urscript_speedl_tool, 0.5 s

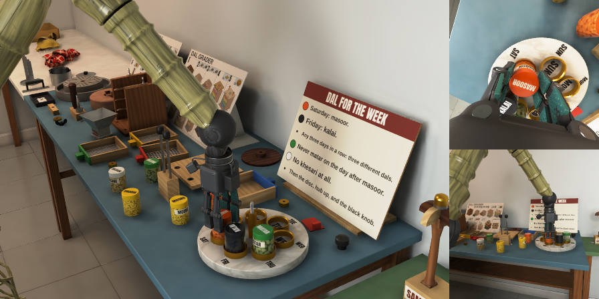R -36 671 1076, 0 100 0, 67 0 74, 46. Base. Camera 757, -2 41 91, 100 4 0

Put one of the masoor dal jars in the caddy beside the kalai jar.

speedl(in_tool([-0.001, 0.000, 0.008, 0.00, 0.00, 0.00]), a=5)
rq_move(161)
set_base([0.000, 0.000, 0.000])
